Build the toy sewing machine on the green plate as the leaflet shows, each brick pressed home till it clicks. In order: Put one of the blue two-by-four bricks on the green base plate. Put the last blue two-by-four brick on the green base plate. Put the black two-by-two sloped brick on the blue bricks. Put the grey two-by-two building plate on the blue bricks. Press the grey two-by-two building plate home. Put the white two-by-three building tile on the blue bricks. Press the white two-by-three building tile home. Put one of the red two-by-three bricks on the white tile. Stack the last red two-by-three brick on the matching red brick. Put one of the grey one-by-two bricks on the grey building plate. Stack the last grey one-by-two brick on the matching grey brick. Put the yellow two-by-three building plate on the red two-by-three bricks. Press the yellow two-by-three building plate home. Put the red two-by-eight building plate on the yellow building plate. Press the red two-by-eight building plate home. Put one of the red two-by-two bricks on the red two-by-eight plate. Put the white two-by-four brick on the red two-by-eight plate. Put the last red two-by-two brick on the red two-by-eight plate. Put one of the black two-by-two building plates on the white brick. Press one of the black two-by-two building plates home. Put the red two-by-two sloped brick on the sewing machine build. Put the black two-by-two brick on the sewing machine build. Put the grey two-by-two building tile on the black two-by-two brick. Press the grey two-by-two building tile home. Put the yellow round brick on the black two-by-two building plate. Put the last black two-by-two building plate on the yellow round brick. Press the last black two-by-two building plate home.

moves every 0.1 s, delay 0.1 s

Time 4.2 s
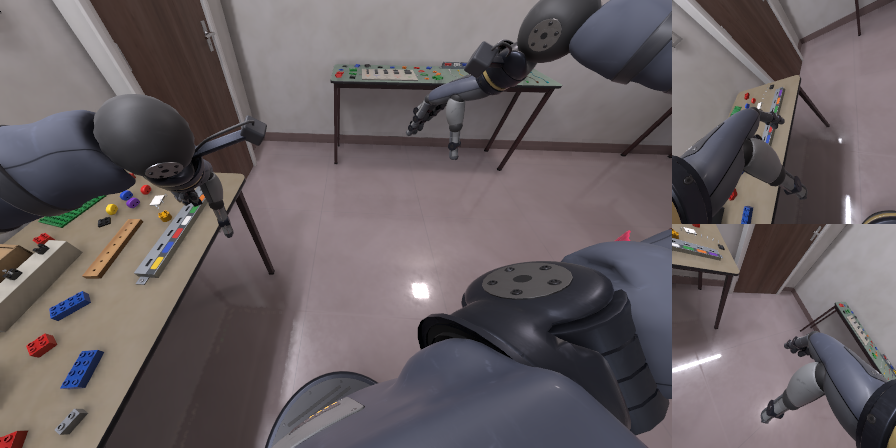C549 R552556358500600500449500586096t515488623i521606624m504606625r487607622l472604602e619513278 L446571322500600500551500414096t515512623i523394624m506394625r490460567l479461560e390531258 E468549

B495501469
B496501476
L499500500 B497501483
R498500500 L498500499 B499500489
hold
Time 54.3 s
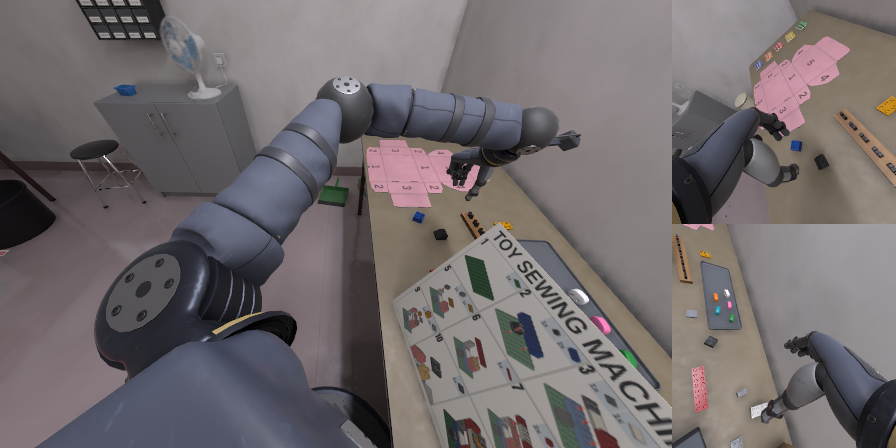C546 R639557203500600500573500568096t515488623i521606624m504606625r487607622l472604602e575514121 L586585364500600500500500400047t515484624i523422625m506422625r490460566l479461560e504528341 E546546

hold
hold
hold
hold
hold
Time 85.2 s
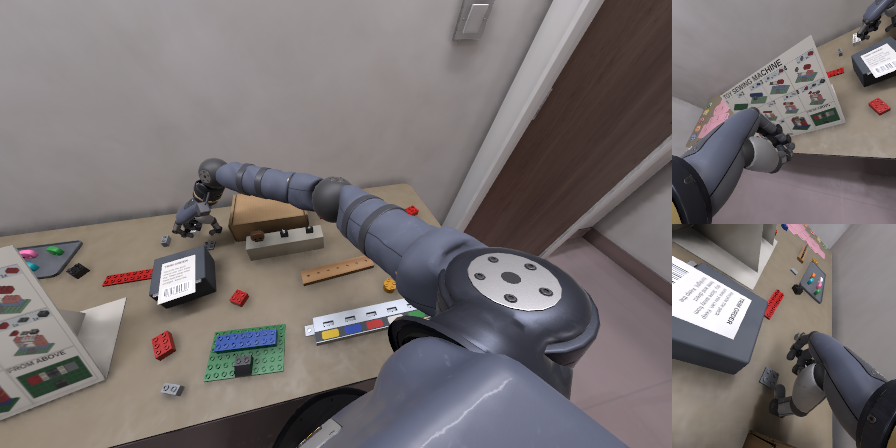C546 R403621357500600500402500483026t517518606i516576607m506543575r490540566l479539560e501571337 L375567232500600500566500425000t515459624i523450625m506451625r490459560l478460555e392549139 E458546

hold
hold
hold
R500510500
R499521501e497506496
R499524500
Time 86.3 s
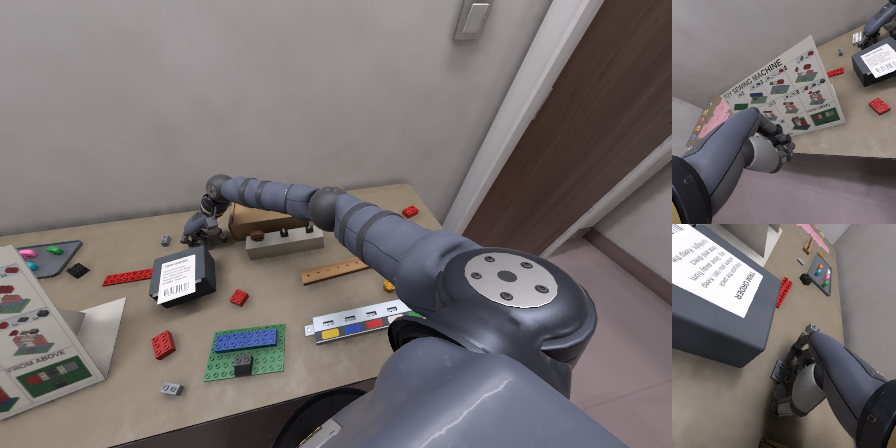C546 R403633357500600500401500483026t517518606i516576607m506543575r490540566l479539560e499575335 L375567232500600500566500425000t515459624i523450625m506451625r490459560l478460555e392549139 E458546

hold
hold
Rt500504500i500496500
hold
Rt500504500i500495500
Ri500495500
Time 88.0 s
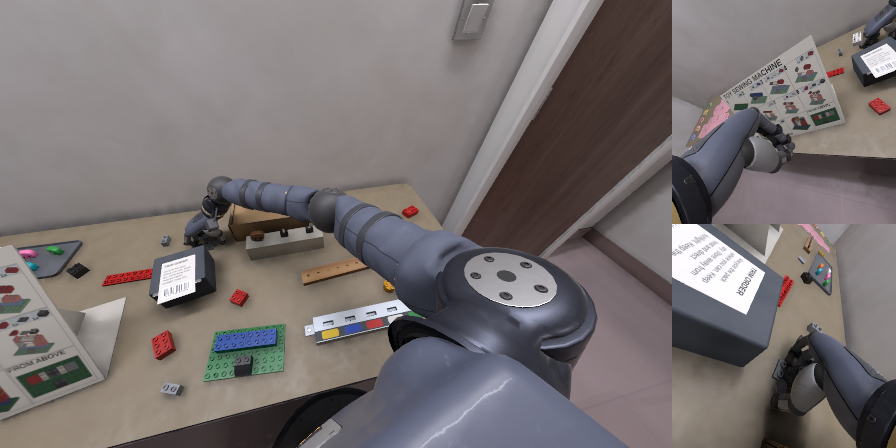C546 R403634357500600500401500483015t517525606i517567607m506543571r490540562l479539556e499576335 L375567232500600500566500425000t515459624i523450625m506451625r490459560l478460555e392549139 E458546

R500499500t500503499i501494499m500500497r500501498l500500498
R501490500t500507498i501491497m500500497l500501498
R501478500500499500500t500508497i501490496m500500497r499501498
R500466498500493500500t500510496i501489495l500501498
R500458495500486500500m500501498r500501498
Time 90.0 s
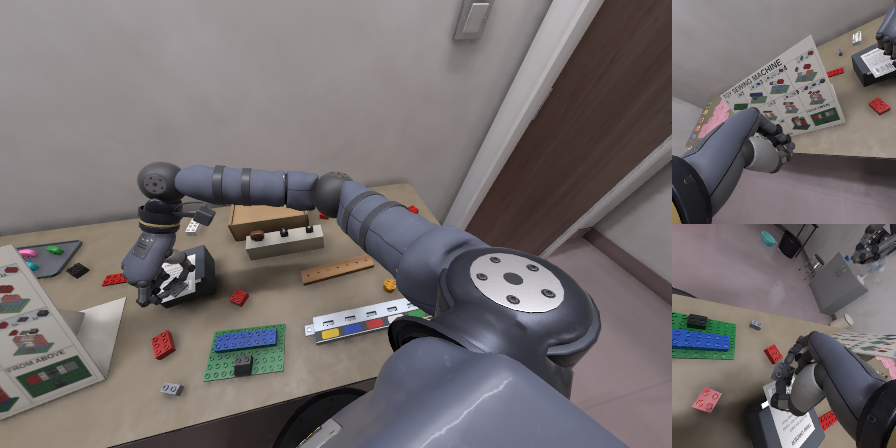C546 R417603305499600500458500409016t517525607i517567608m506545563r489542556l478542551e502569339 L375567232500600500566500425000t515459624i523450625m506451625r490459560l478460555e392549139 E458546

R535508472499482500500
R532516475499482499500
R528524478500482499500e506512498
R520532484500483499500e502513496
R511535491500485500500
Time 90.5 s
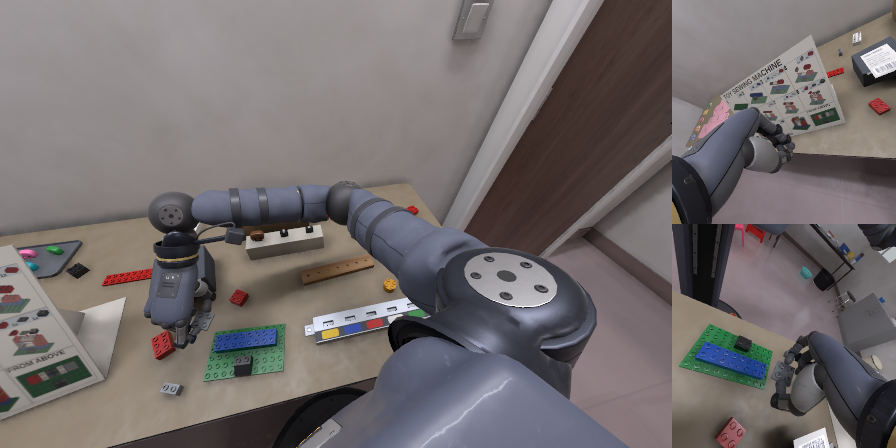C546 R437610289500600500494500400016t517525607i517567608m506545563r489542556l478542551e507575339 L375567232500600500566500425000t515459624i523450625m506451625r490459560l478460555e392549139 E458546

R505530496499490500500
R502520499
R501511500500499500500
hold
hold
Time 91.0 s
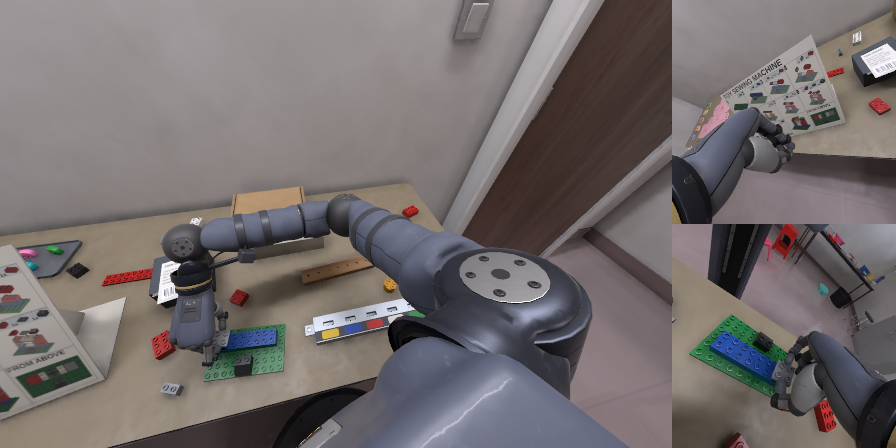C546 R440623286500600500510500401016t517525607i517567608m506545563r489542556l478542551e507581337 L375566232500600500566500425000t515459624i523450625m506451625r490459560l478460555e392549139 E458546

hold
hold
R499499500501499495500
R499500499501499491500
R498500498502499490500
R499500499502499490500
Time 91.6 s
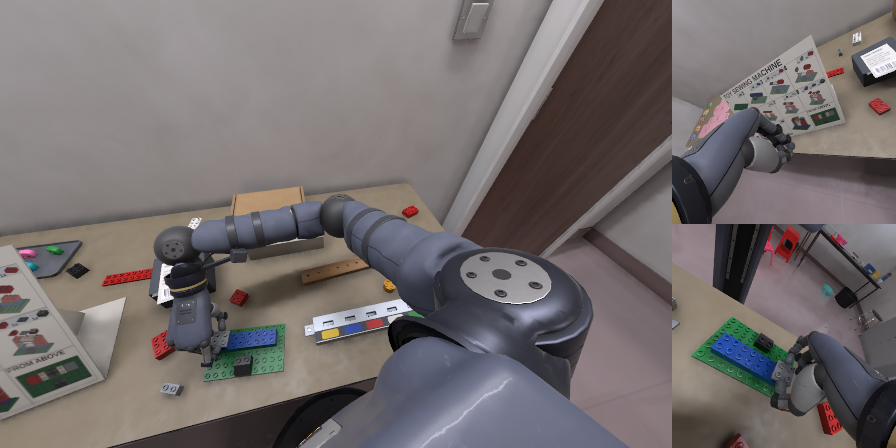C546 R440624286508600501511500401016t517525607i517567608m506545563r489542556l478542551e504581335 L375567232500600500566500425000t515459624i523450625m506451625r490459560l478460555e392549139 E458546

R499500500502499489500
R499501499501499490500
R499504499501499494500
R500507500
R501506500
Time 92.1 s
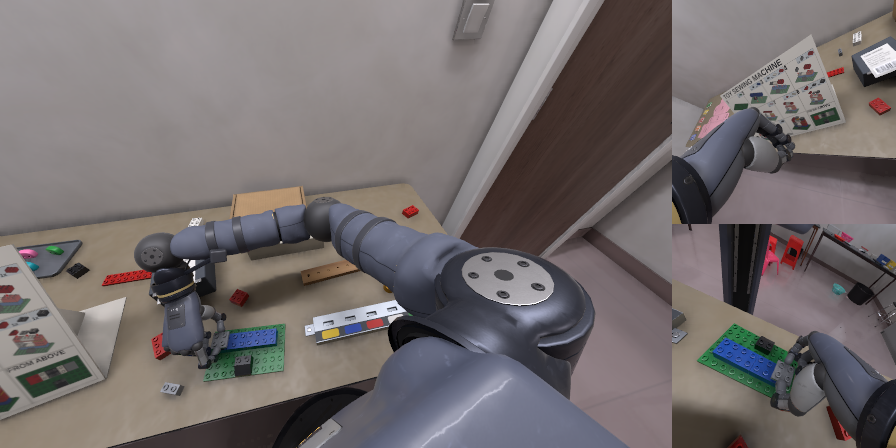C546 R440624286523597504513500401016t517525607i517567608m506545563r489542556l478542551e496579331 L375567232500600500566500425000t515459624i523450625m506451625r490459560l478460555e392549139 E458546

R501504500
hold
R500502500
hold
hold
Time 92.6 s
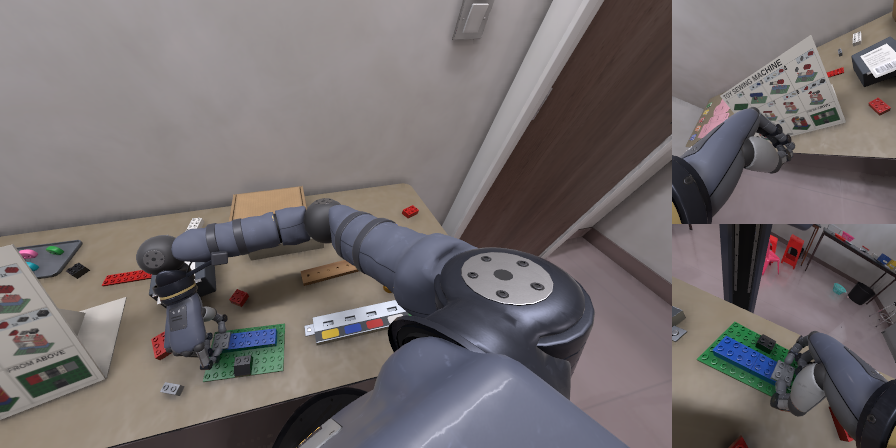C546 R440626286523597504513501401016t517525607i517567608m506545563r489542556l478542551e496580331 L375566232500600500566500425000t515459624i523450625m506451625r490459560l478460555e392549139 E458546

hold
R500501500
R500499500t499508497i501492497
Rt500503499i501497499
Rt500499500i500501500
Rt500497500i500502500
Rt500496501i499504500
Rt500495500i499506500m500499504r500498502l500499501
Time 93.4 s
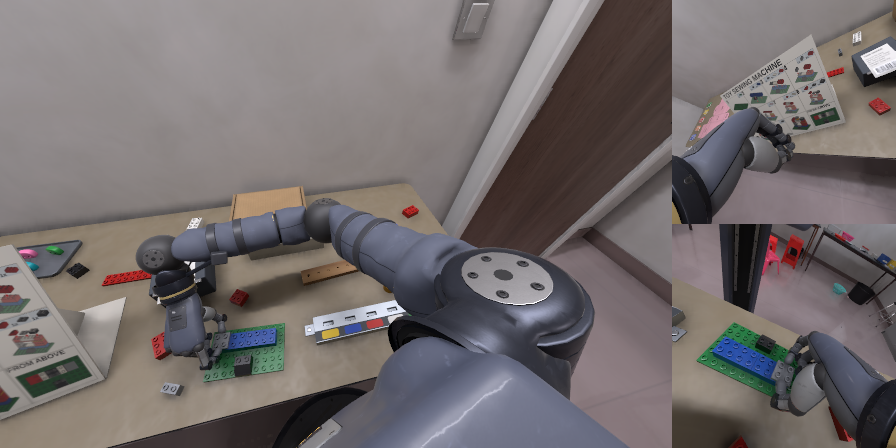C546 R440626286523597504513501401017t517524607i517568608m506545563r489542556l478542551e496580331 L375566232500600500566500425000t515459624i523450625m506451625r490459560l478460555e392549139 E458546

Rm500499506r500499504l501498505
Rm500500506l500499503
R501500500500500501500t499500499m500500506r500499506
R502497500499500507500m500499505l501498503
R502495500498500513500m500499504r500499505
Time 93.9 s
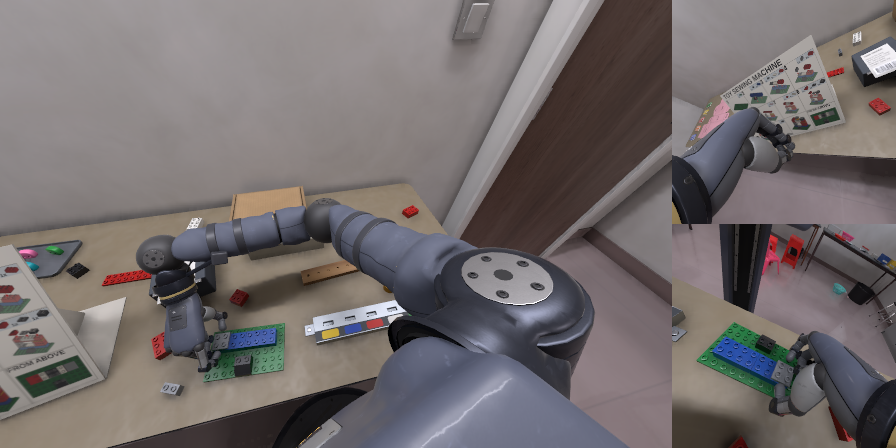C546 R440626286523597504513501401025t517519607i516574608m506544570r490541561l478540555e496580331 L375567232500600500566500425000t515459624i523450625m506451625r490459560l478460555e392549139 E458546

R503494501497500515500r500500502l501499503
R502495503497500514500r500500501e522501511
R498497514498500509500e515497509
R495499523l500501501
R496503518
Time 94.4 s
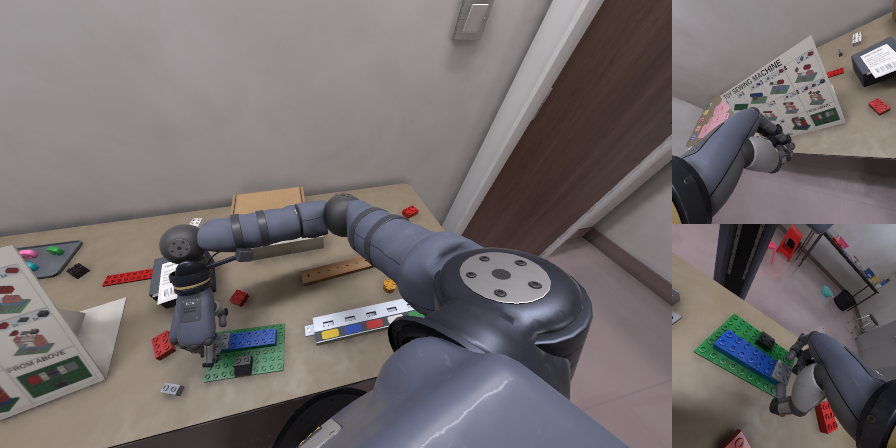C546 R440624288500600500513500401024t516519606i516574608m506543574r490540566l479538558e506581337 L375567232500600500566500425000t515459624i523450625m506451625r490459560l478460555e392549139 E458546

R499506507
R500507500
R500507499
R500508499i500501500
R500510500
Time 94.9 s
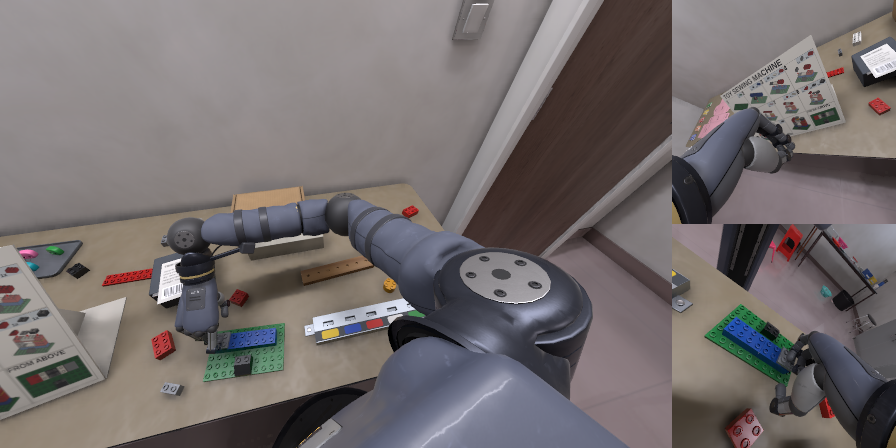C546 R439625293500600499513499401023t516519606i517573607m506543574r490540566l478539559e507581337 L375567232500600500566500425000t515459624i523450625m506451625r490459560l478460555e392549139 E458546

R500512500i499502502
R501512500
R501512501i499503504
R501512501i499504505
hold
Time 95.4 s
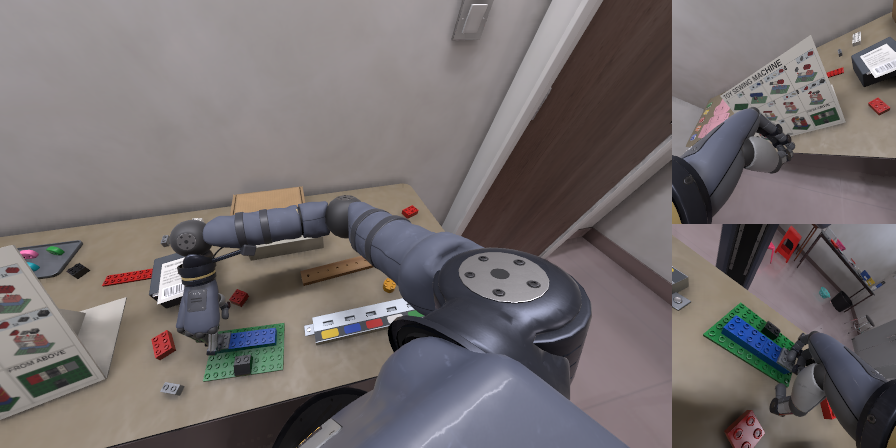C546 R438627292500600498513498401023t516519606i517572604m506543574r490540566l478539559e507582337 L375567232500600500566500425000t515459624i523450625m506451625r490459560l478460555e392549140 E458546

Ri498505506
hold
Ri498506506
R501510501i498507507
R501502501
R501492502i498508507
R500485501
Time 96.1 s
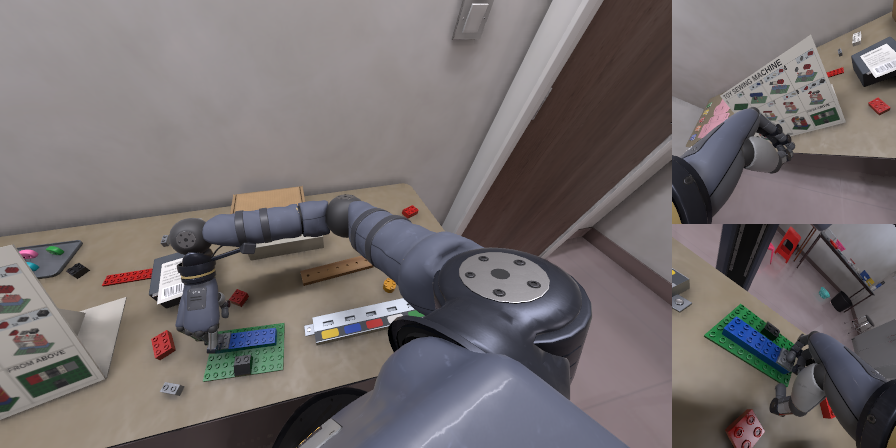C546 R438626293500600498513498401023t516519606i517573608m506543574r490540566l478539559e507582337 L375567232500600500566500425000t515459624i523450625m506451625r490459560l478460555e392549139 E458546

R500479500i499503501
R500474499i501496496
R500473500i501495495
R500479500e498487504
R500485500
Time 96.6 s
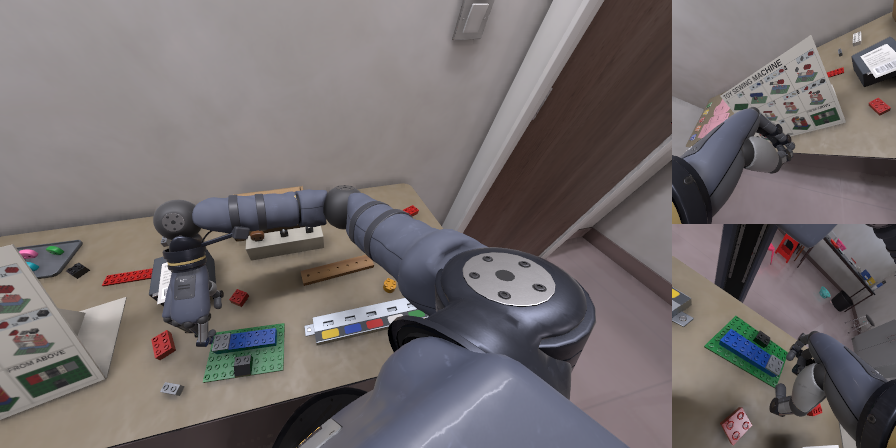C546 R439613293500600500513500401024t516519606i516575608m506543574r490540566l478539559e506577338 L375566232500600500566500425000t515459624i523450625m506451625r490459560l478460555e392549139 E458546

hold
R500498500
hold
hold
Re501494502
Re501482506
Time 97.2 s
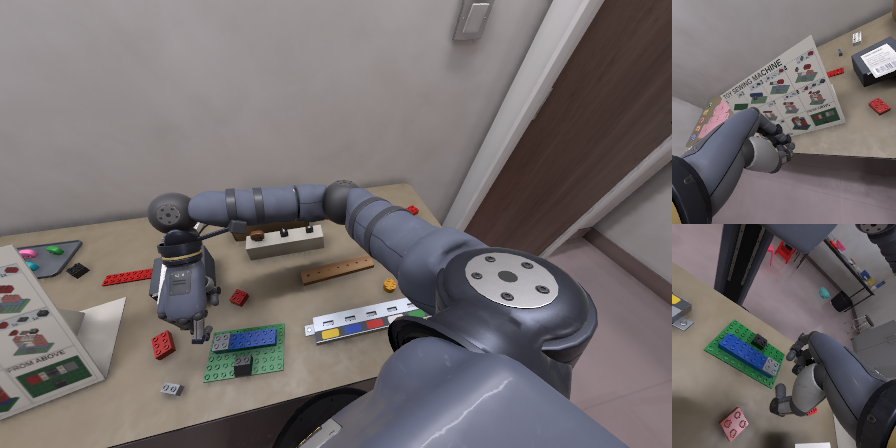C546 R439611293500600500513500401024t516519606i516575608m506543574r490540566l478539559e505574339 L375567232500600500566500425000t515459624i523450625m506451625r490459560l478460555e392549139 E458546

Re500473508
Re499471507
Re498471505
Re499471504
Re498474502
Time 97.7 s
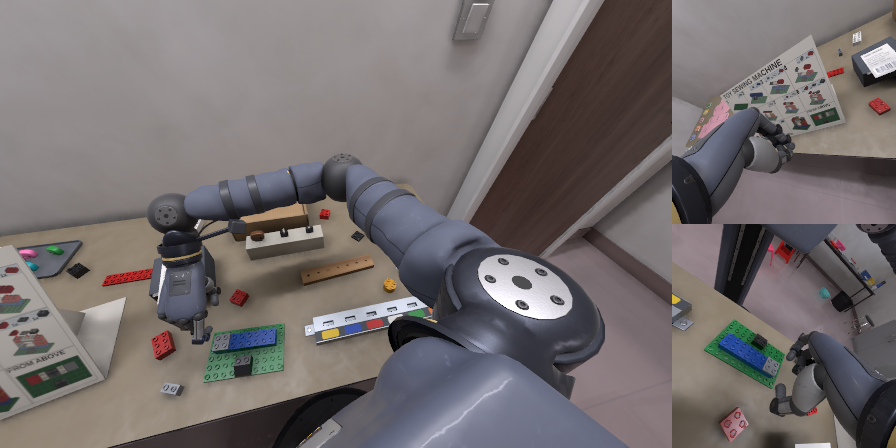C546 R439611293500600500513500401024t516519606i516575608m506543574r490540566l478539559e505561342 L375567232500600500566500425000t515459624i523450625m506451625r490459560l478460555e392549139 E458546

hold
hold
hold
hold
R500486503500507500500t500498500i500501500e507489504
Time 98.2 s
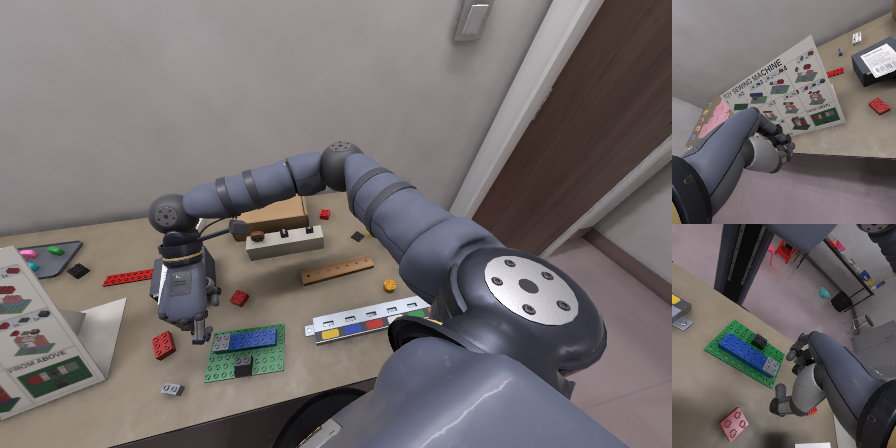C546 R439611293500600500513500401024t516519606i516575608m506543574r490540566l478539559e505555343 L375567232500600500566500425000t515459624i523450625m506451625r490459560l478460555e392549139 E458546

R500473508500515500500
R499471517500518500500
R499476524500518500500
R498483530500518500500
R497489533500519500500
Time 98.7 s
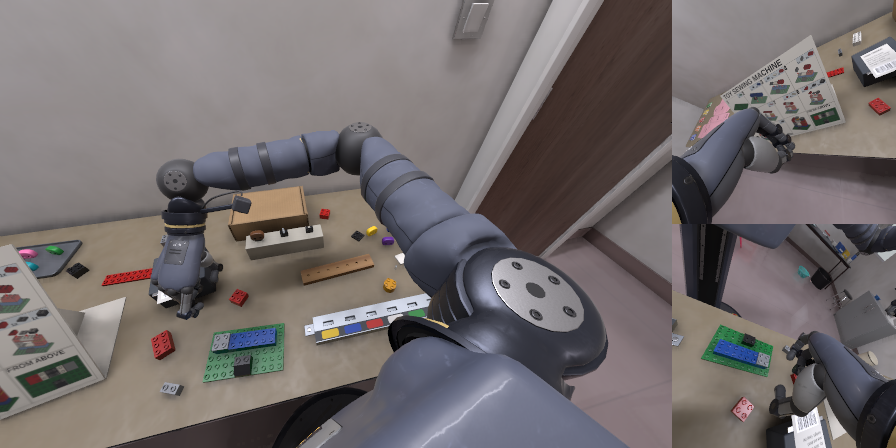C546 R438599300500600500488500401026t516518606i516576608m506543574r490540566l478539559e512547346 L375566232500600500566500425000t515459624i523450625m506451625r490459560l478460555e392549139 E458546

R497493535500519500500e519492505
R498496536500518500500
R498498536500518500500
R497500536500518500500
R497500536500518500500
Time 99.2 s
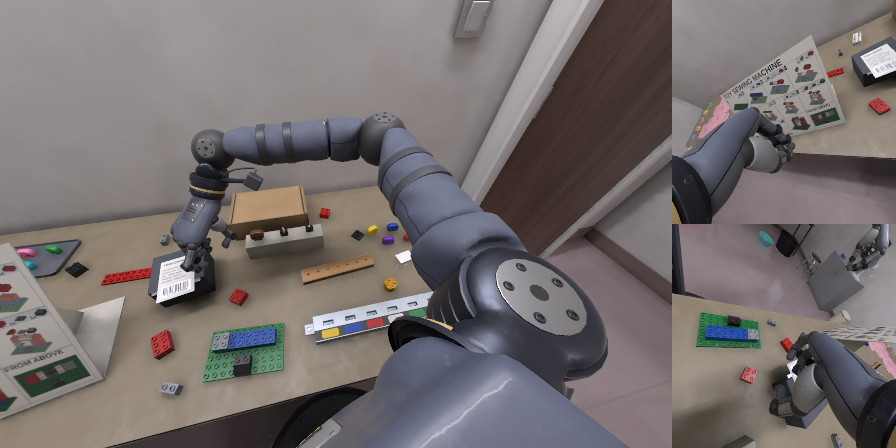C546 R437595321500600500452500413026t516518606i516576608m506543574r490540566l478539559e523544349 L375565232500600500566500425000t515459624i523450625m506451625r490459560l478460555e392549140 E458546

R497500535501519500500
R497500535501519500500e511496502
R498500535500518500500e511494501
R498500536500518501500
R499500536501518500500
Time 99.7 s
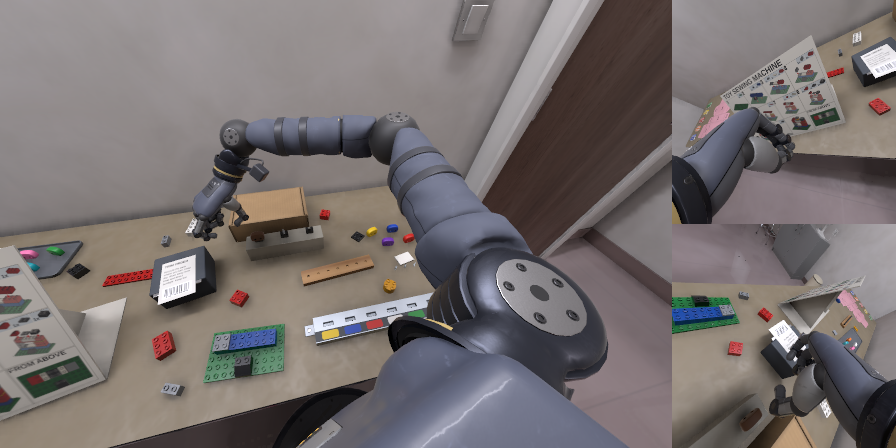C546 R436596340500600499424500435026t516518606i516576608m506543574r490540566l478539559e529544350 L375567232500600500566500425000t515459624i523450625m506451625r490459560l478460555e392549139 E458546

R501499536501518500500
R504500535500519500500
R508500534500519500500
R512500533501518500500
R516500531501518500500e520494500
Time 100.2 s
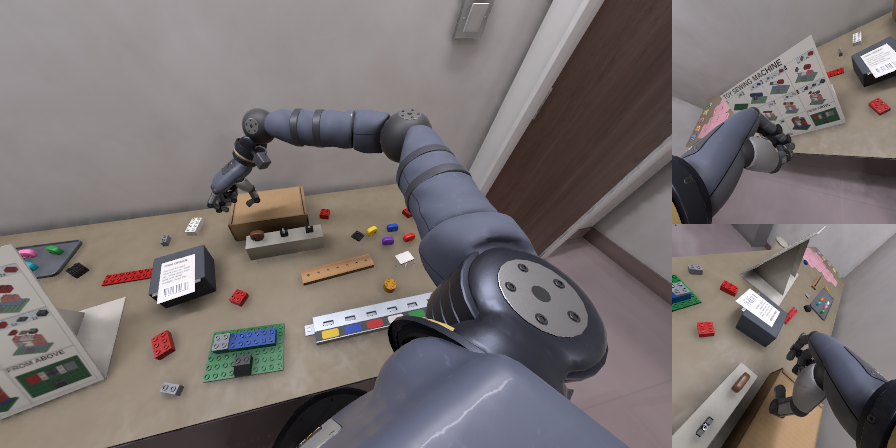C546 R437595358500600499407500462026t516518606i516576608m506543574r490540566l478539559e535543350 L375566232500600500566500425000t515459624i523450625m506451625r490459560l478460555e392549139 E458546

R520500529500518500500e521494500
R524499526500518501500e526494499
R527500524501518500500
R529500521501519500500
R530500518500519500500
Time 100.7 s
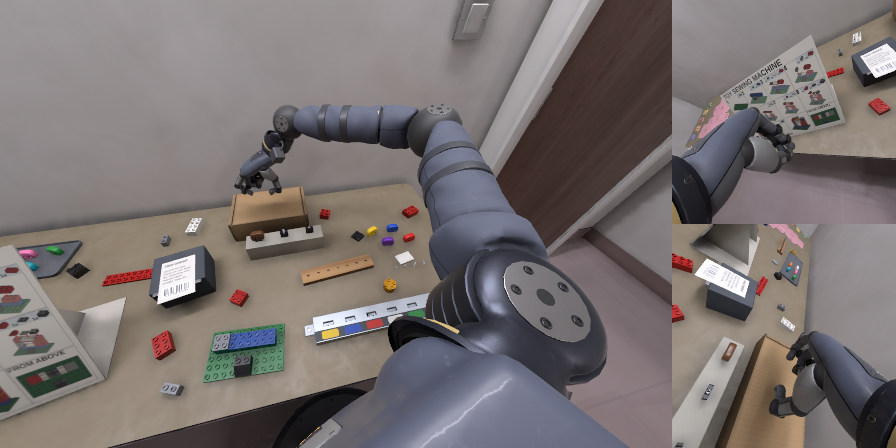C546 R451596374500600500400500500026t516518606i516576608m506543574r490540566l478539559e547541349 L375567232500600500566500425000t515459624i523450625m506451625r490459560l478460555e392549139 E458546

R532500516500518500500
R533500515500518500500
R533500515500518500500e526496493
R532500515500518500500
R532499515500518500500
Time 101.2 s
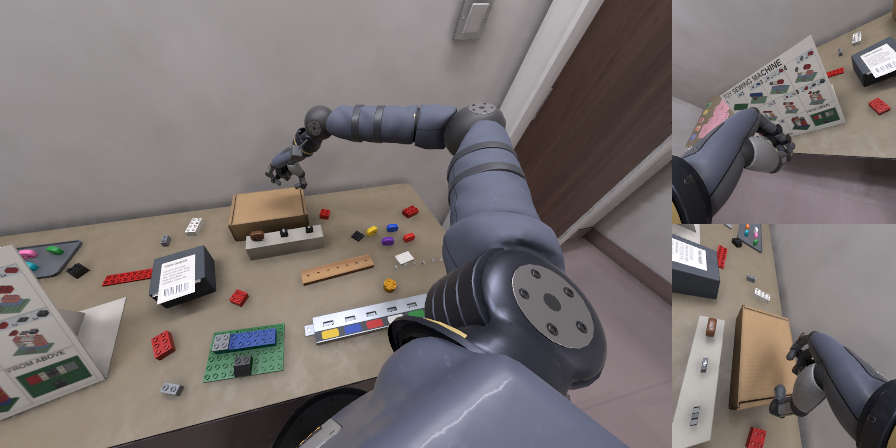C546 R468596383499600500406499534026t516518606i516576608m506543574r490540566l478539559e563539346 L375567232500600500566500425000t515459624i523450625m506451625r490459560l478460555e392549139 E458546

R533500515500519499500
R533500515500519499500
R532500514500518500500
R533500512500518500500
R534500510500518500500
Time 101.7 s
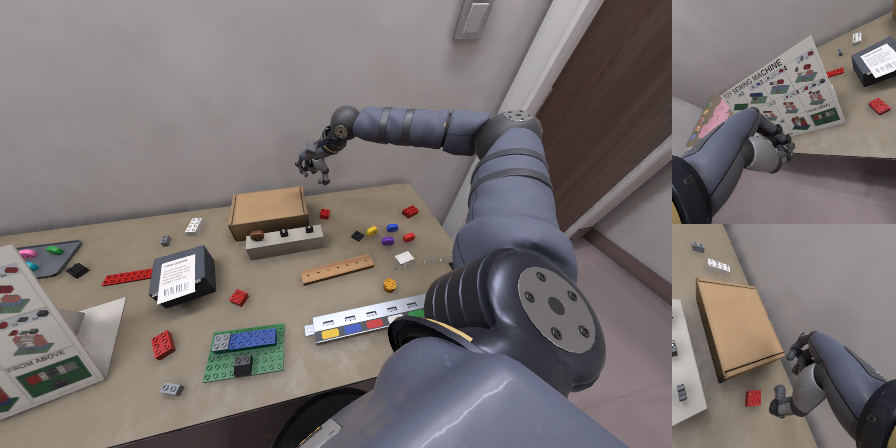C546 R485596390499600500422499562026t516518606i516576608m506543574r490540566l478539559e576541341 L375566232500600500566500425000t515459624i523450625m506451625r490459560l478460555e392549139 E458546

R535500506500518499500
R535500502500519499500
R535499498500519500500
R535499493500518500500
R534500489500518500500
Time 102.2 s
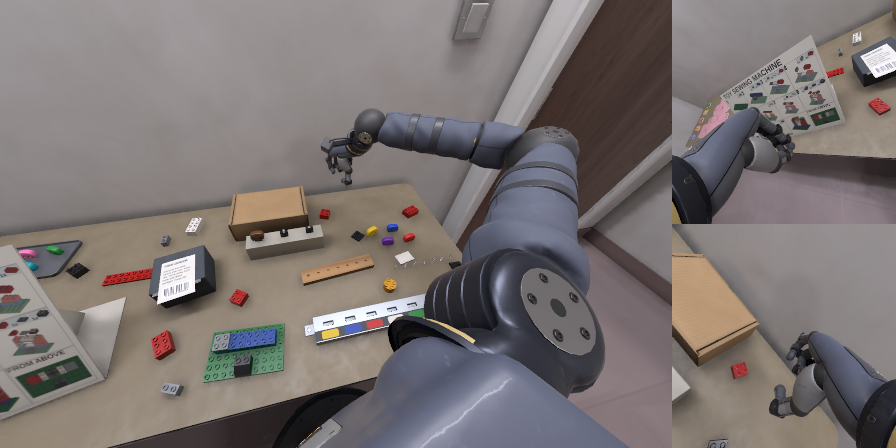C546 R504596392500600500448499585026t516518606i516576608m506543574r490540566l478539559e589545334 L375567232500600500566500425000t515459624i523450625m506451625r490459560l478460555e392549139 E458546

R532500485500518499500
R530500481499518499500
R528500478499518500500
R527501477500519500500
R526501476500519499500
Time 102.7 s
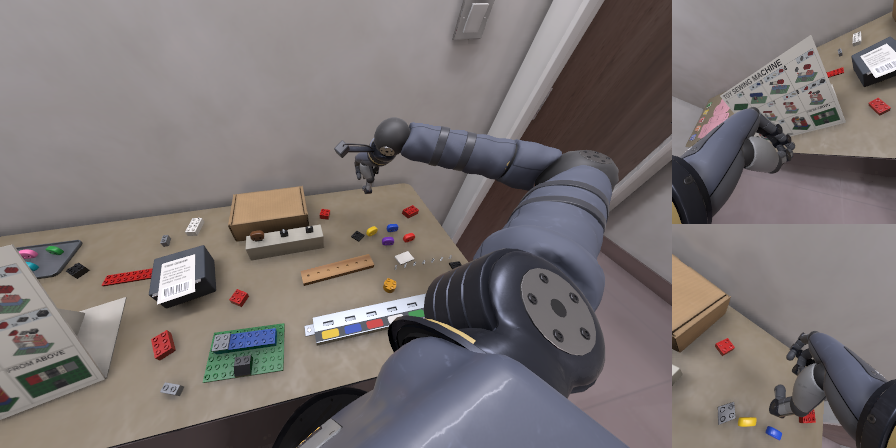C546 R523596382499600500484499599026t516518606i516576608m506543574r490540566l478539559e600550324 L375567232500600500566500425000t515459624i523450625m506451625r490459560l478460555e392549139 E458546

R525500475499518499500e512510484
R525500474499518500500e510511485
R525500475499518500500e511512484
R525501475499518499500
R525501475499518499500
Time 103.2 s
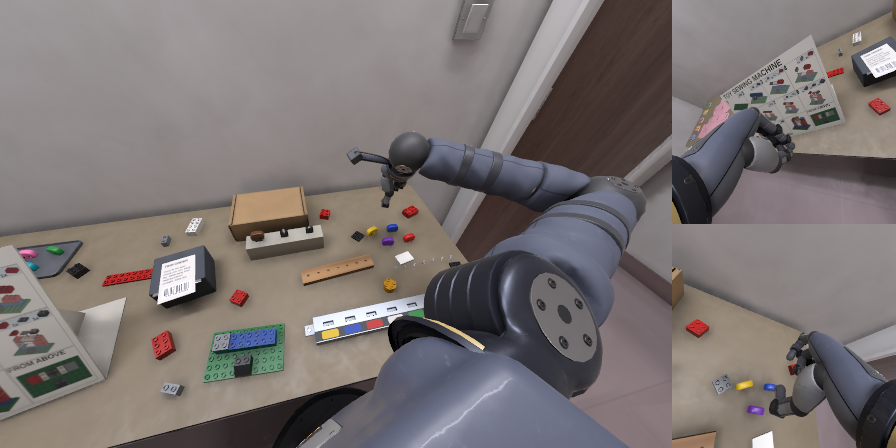C546 R535596370499600501516500599026t516518606i516576608m506543574r490540566l478539559e607556314 L375567232500600500566500425000t515459624i523450625m506451625r490459560l478460555e392549139 E458546

R525503475499518499500
R525505475500518500500
R524509476500518500500
R522515478499518500500
R520521480499519499500
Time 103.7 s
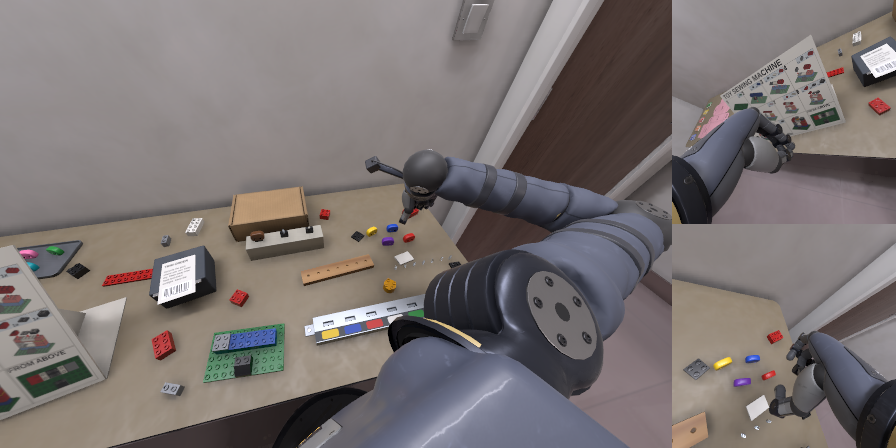C546 R550599355499600501552499586026t516518606i516576608m506543574r490540566l478539559e612560304 L375567232500600500566500425000t515459624i523450625m506451625r490459560l478460555e392549139 E458546

R517526483499519499500e504493495
R513530487499518500500e501485502
R509532492499518500500e496484512
R505532495500517500500e491487519
R502528498500513500500e490491519
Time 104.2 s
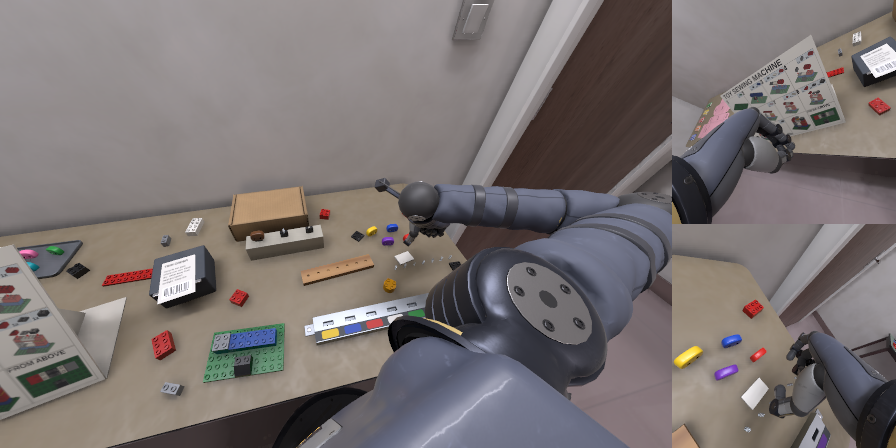C546 R558614347500600500578500563026t516518606i516576608m506543574r490540566l478539559e613555303 L375567232500600500566500425000t515459624i523450625m506451625r490459560l478460555e392549139 E458546

R501521499500508500500e492495514
R501511500500504500500e496498507
Re498501502
hold
hold
